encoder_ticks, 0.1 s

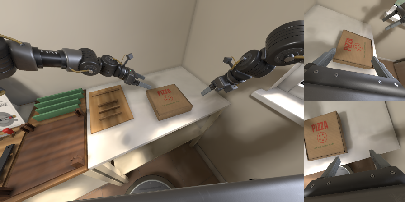R joints 132 59 -121 126 -67 2 -39, 502 -354 174, 40 11 -91, 25 -97 0, 90. L joints 111 22 -125 93 -3 20 -71, 606 -14 179, 12 -81 -57, -96 -25 15, 110. Torso joints 688. Base. Head -5 47. Camera 130 -7 524, 68 -6 -73, -9 -100 0
3552,2715,672,3476,1290,2067,1605,90,3316,2304,622,3106,2010,2279,1242,110,688,0,0,2048,1990,2579

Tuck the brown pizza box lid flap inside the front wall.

done
